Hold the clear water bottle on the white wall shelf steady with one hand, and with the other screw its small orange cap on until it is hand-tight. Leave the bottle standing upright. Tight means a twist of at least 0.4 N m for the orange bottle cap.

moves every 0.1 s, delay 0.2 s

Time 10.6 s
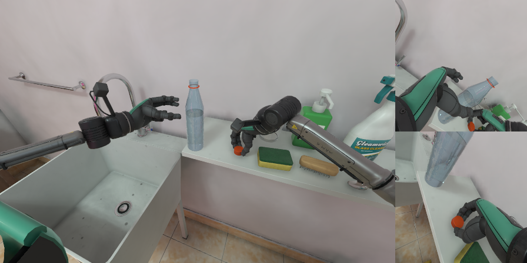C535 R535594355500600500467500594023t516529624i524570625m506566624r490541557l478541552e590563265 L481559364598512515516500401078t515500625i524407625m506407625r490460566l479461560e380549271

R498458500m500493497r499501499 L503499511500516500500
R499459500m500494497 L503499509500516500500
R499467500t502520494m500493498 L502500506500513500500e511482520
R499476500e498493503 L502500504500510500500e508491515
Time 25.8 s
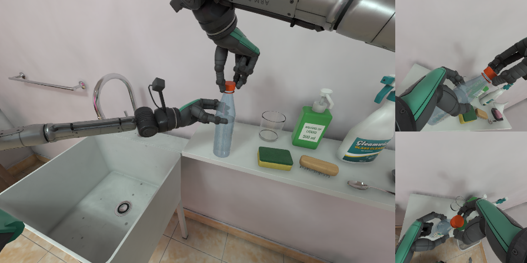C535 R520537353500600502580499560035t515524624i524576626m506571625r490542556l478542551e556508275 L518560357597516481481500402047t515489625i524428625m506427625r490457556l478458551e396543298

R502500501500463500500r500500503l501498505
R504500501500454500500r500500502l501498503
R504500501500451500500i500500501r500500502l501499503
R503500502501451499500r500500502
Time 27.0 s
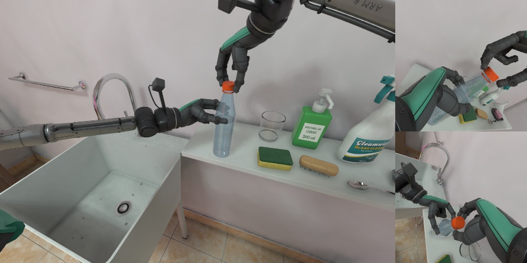C535 R520538354499600502455498589035t515522624i524572625m506572625r490540566l479539560e583517271 L518561357597516481481500402047t515489625i524428625m506427625r490457556l478458551e396543298

Rt500502500i500496500m500497500
Rt500504500i500493500m500495500
Ri500493500m500495500
Rt499504500i500498500m500496500
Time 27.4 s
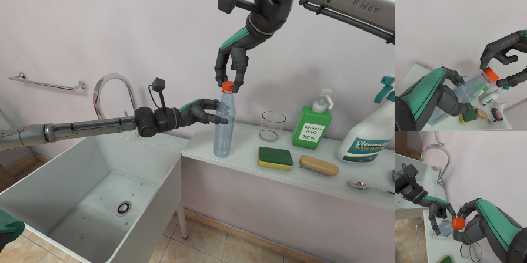C535 R520538354499600502454498589035t515522624i524571626m506571625r490540566l479539560e583517271 L518561357597516481481500402047t515489625i524428625m506427625r490457556l478458551e396543298

Rt500501500i499497499m500499499
Rt501512498i499492498m500495498r500501499l500500499
Rt502521494i498487496m500490496r500500497l501500497
Rt502522493i498487496m500489496
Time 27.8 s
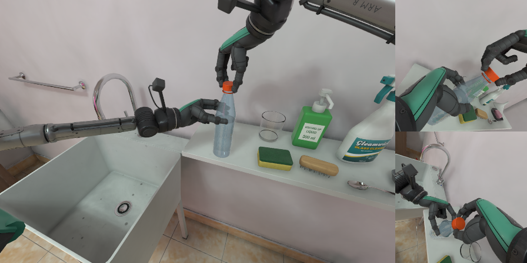C535 R520538354499600502455498589028t515524625i524567626m506567626r490540566l479539560e583517271 L518561357597516481480500402047t515489625i524428625m506427625r490457556l478458551e396543298

R500500500500503500500t502519495i498488497m500490497r500500497l501501497 Lt501470494i498515496m500515495
R500499500500519500500t502515496i498489497m500492497r500500497l501500497
R500499499500537500500i498490497r500500497l500500498
R499500499500547501500t502514497i498491498m500493498r500500497l500500498
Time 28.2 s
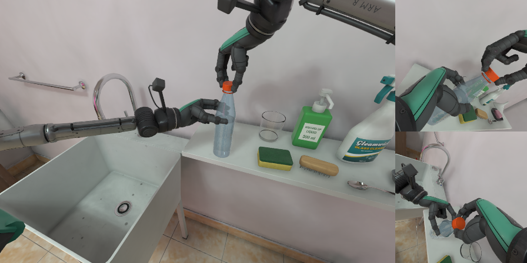C535 R520538354499600501455498589025t515526624i524566626m506566625r490540563l479539557e583517271 L518561357597516481480500402047t515489625i524428625m506427625r490457556l478458551e396543298

R499500499500549501500r500501497l500500498
R499500499499549501500t502515496l500501498
R499500500499548500500r500501498l500501498
R499501500499548500500
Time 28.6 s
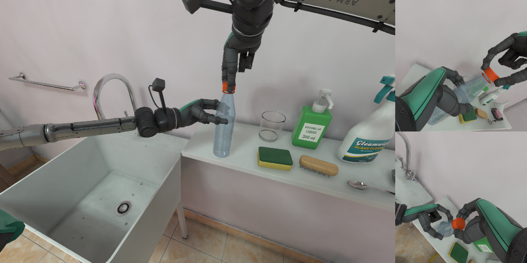C535 R520538354499600502514498599025t515526624i524566626m507566625r490540559l479540554e577509271 L518561357597516481480501402047t515489624i524428625m506427625r490457556l478458551e396543298

R499501499499546500500t502512497i499491498m499494498r499501499l500501499
R499500498500530500500t502511497i499492498l500501499
Rr500501499
Rt501509498i499493498m500495498r500502499
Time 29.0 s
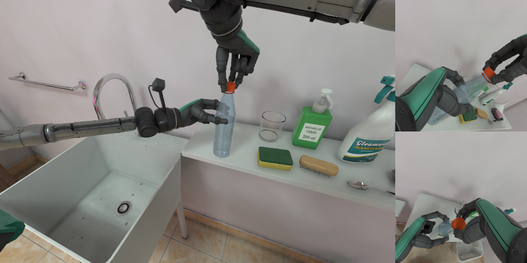C535 R520538354499600502573500568025t515526624i524566626m506566626r490541557l478541552e558506274 L518561357597516481480501402047t515490624i524429625m506427625r490457556l478458551e396543298

R501500499499500500500
Rt501511498i499492498
Rt501513497i498491498m500493498
Rt501511497i498493498m500495498
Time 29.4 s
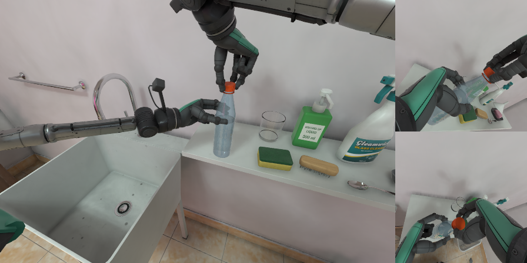C535 R520538354499600502580499560026t516526624i525566626m506566625r490543556l478541551e554506274 L518561357597516481480501402047t515490624i524429625m506427625r490457556l478458551e396543298

Rt500503499i499498499m500498499
Rt500499500i500501500m500501500
Rt500498500m500501500
Rt500498500i500501500m500502500
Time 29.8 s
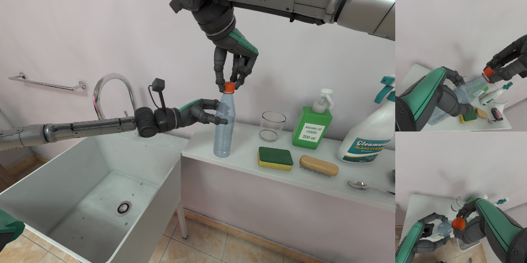C535 R520538354500600502580499560026t516526624i524566626m506567625r490543556l478541551e554506274 L518561357597516481480501402047t515490624i524429625m506427625r490457556l478458551e396543298

Rt500497500i500502500m500502500
Rt500496500i500506499m500505500r500499501l500499501
Rt500498500i499506499m500504500r500500503l501498503
Ri499504499m500502500r500499504l501498505
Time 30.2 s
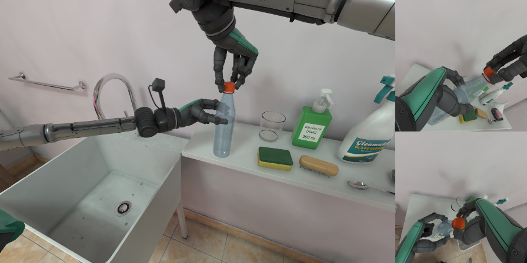C535 R519538354500600502580499560031t516523624i525569626m506569626r490543556l478541551e554506274 L518561357597516481480501402047t515490624i524429625m506427625r490457556l478458551e396543298

Ri499500500r500497504l500499503
R501500500500497500500t500498500i500501500m500502500r500498505l500500502
R501500501500481500500i500501500r500500504l500500502
R501500501500463500500i500501500r500501503
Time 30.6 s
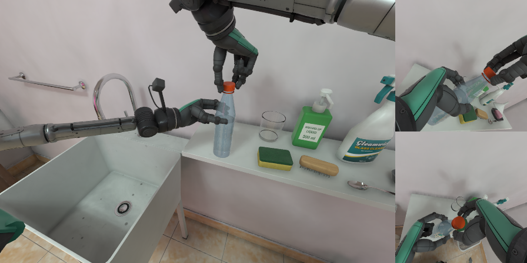C535 R519538354500600502580499560038t515521624i524575625m506573626r490542560l479539555e554506274 L518561357597516481481500402047t515490624i524429625m506427625r490457556l478458551e396543298

R502499501501453500500r500500502l501500502
R502499500501451499500i500499500r500500502
R501499500501451499500l500500502
R500499500500452499500r500500501l500500502
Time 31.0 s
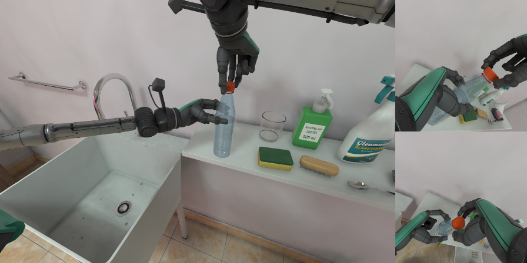C535 R520538354499600501547499588041t515519624i524575625m506575626r490541564l478539557e568506272 L518561357597516481481500402047t515490624i524429625m506427625r490457556l478458551e396543298

R500500501500452500500
R500500501501454500500
R501500501501470501500
hold
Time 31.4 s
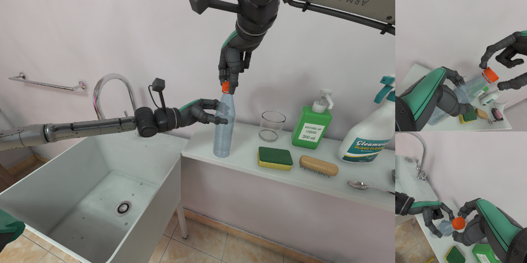C535 R519538354500600501479499598041t515519624i524575625m506575626r490541566l479539560e581513270 L518561357597516481481500402047t515490624i524429625m506427625r490457556l478458551e396543298

hold
Rt500502500i500498500m500497500
Rt500508500i500492500m500494500
Rt500504500i500495500 L501501500t502469494i498513497m500514496
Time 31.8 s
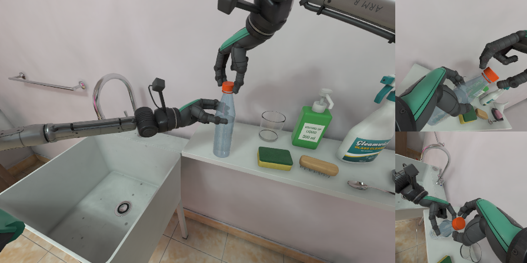C535 R520538354499600502454498589041t515519624i524575625m506575626r490541566l479539560e583516271 L518561357597516481481500402047t515490624i524429625m506427625r490457556l478458551e396543298

Rt500504500i500495500m500494500
Rt500503500i500496500m500495500
Rm500499499
Rt500504499m500497498
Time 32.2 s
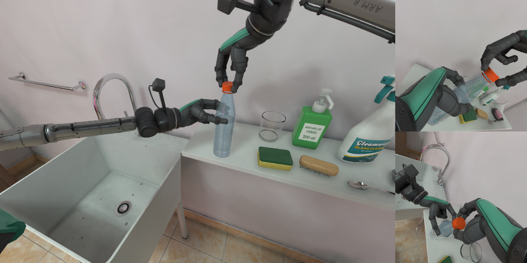C535 R520538354499600502455498589030t515524624i524569625m506569626r490541566l479539560e583517271 L518561357597516481481501402047t516490624i524428625m507427625r490457556l478458551e396543298

Rt501515496i499493498m500491497r500500498l500500498
Rt502525492i498488496m500486495r500500497l501500497
Rt502526491i498487496m500486495
R500499500500503500500t503526491i498486496m499485495r500500497l501501497
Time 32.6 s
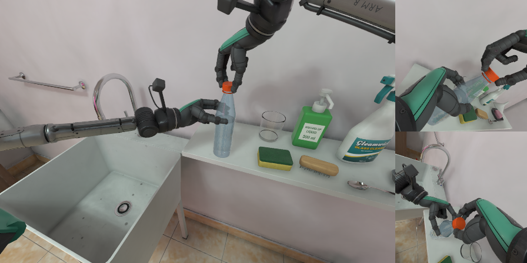C535 R519538354499600502455498589026t515526624i524567626m506567625r490541566l478539559e583517271 L518561357597516481480501402047t516490624i524428625m507427625r490457556l478458551e396543298

R500499500500519500500i498487496m499486495r500500497
R500500500499537500500t503524492r500500497l500500498
R499500499499547501500t502522493i499489497m500488495r500500497l500500498
R499500499500549501500t502520494i499490497m500489496l500500498
